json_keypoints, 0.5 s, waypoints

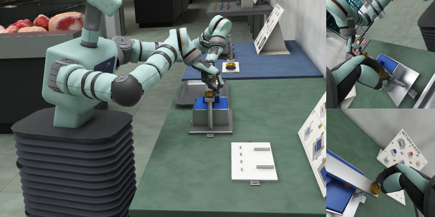R 588 -98 147, 1 0 -100, 100 -6 1, 0, tips 21 50 94, 19 55 105, 5 54 104. L 547 100 144, 0 -1 -100, 5 100 -1, 22, tips 23 -25 103, 19 -59 105, 5 -60 105. Base. Camera 891 -1467 558, -31 90 -31, 95 31 -6
{"right": {"points": [587.1, -98.6, 266.5, 578.0, -97.5, 146.4, 598.0, -98.7, 146.6], "thumb": [21.5, 49.6, 94.3], "index": [19.3, 54.9, 104.9], "middle": [4.6, 53.7, 104.4]}, "left": {"points": [547.3, 100.9, 264.1, 548.0, 120.5, 143.9, 545.8, 78.7, 144.3], "thumb": [23.4, -25.3, 103.1], "index": [19.1, -59.2, 104.8], "middle": [5.1, -60.2, 105.0]}, "base": [0.0, 0.0, 0.000]}

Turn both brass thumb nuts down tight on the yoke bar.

{"right": {"points": [583.9, -98.8, 265.7, 541.9, -96.3, 145.6, 626.6, -100.8, 145.8], "thumb": [7.3, -12.6, 100.6], "index": [20.0, 66.8, 105.2], "middle": [5.8, 67.2, 104.8]}, "left": {"points": [545.9, 101.0, 264.9, 547.3, 132.2, 144.6, 543.8, 67.9, 145.1], "thumb": [16.0, -12.3, 104.1], "index": [19.2, -69.9, 105.0], "middle": [5.2, -71.3, 105.2]}, "base": [-0.1, 0.0, 0.000]}
